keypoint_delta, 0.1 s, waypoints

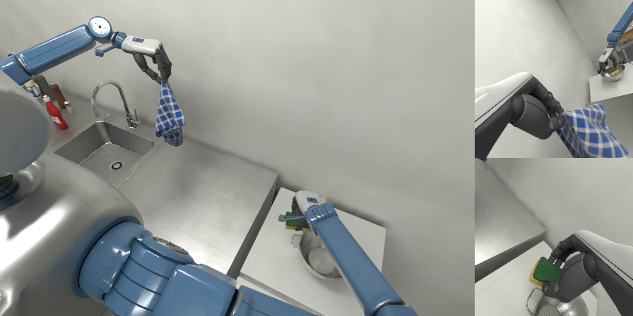R 269 917 558, 0 100 7, 14 -7 99, 48, tips 21 30 177, 34 99 178, 9 100 179, -14 58 92, -31 55 83. L -287 577 1015, 40 91 -1, -91 40 2, 1, tips 25 -45 177, 35 -69 178, 11 -67 176, -15 -61 80, -31 -60 72. Camera 1149, 2 72 69, 100 -3 0

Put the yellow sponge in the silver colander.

R570502466502498515502501483t501505499i500498500m500498500r500500499l500500500 L519513503501498498493502497t500465488i494515493m496511493r501501501l501501500
